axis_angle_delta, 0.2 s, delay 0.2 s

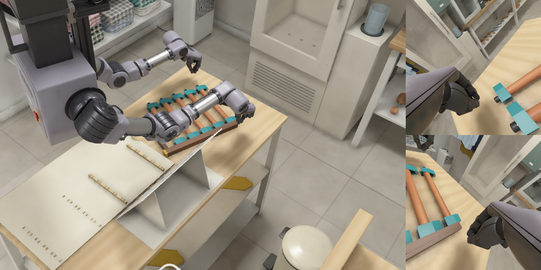R 694 -91 886, 0 0 -100, 86 50 0, 0, tips 13 40 125, 21 50 125, 5 49 125, -12 41 61, -27 39 55. L 692 290 886, 0 0 -100, -100 0 0, 0, tips 15 -42 124, 21 -53 125, 5 -50 125, -12 -41 60, -27 -39 55. Base. Camera -224 -1128 2231, 40 56 -73, 85 -53 5

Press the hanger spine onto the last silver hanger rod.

right position: 0.0 0.0 3.6; gripper: 0.0; thumb: 0.1 0.3 -0.1; index: 0.0 -0.2 0.0; middle: 0.0 -0.1 0.0; ring: 0.0 0.0 0.0; little: 0.0 0.0 0.0
left position: 0.0 0.0 3.6; thumb: 0.0 -0.3 0.0; index: 0.0 0.3 -0.1; middle: 0.0 0.0 0.0; ring: 0.0 0.0 0.0; little: 0.0 0.0 0.0
base: 0.0 0.0 0.0
